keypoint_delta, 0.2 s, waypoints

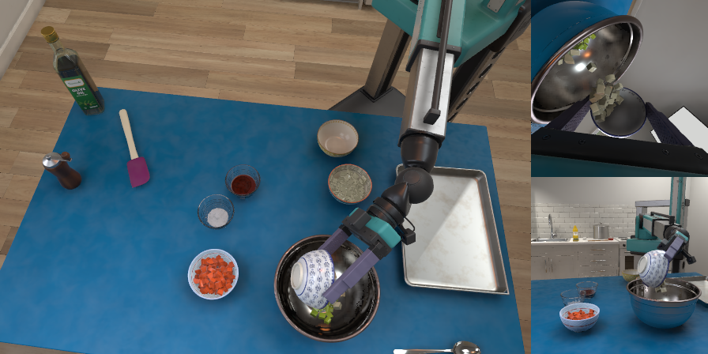R 110 773 173, -71 28 -64, 22 -78 -59, 113. Camera 1826, 0 89 46, 100 0 0

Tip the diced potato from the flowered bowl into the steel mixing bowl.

R514507493475464515489496514
